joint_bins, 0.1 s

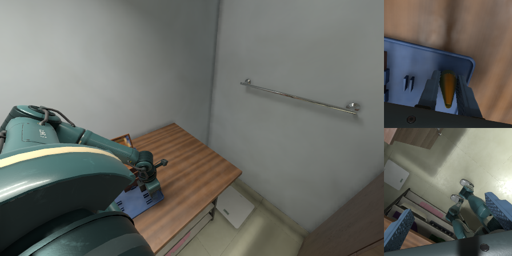R joints -19 130 36 113 -51 85 90, 370 -278 420, -1 -1 -100, -76 -65 1, 110. L joints 74 90 -121 118 -116 50 -156, 256 417 29, 0 0 -100, -23 -97 0, 25. Torso joints 455. Base. Head 40 34. Camera 97 57 622, 63 53 -56, 64 -77 0

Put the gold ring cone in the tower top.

128 128 128 128 128 128 128 255 133 138 136 131 138 138 125 1 128 128 128 128 128 128
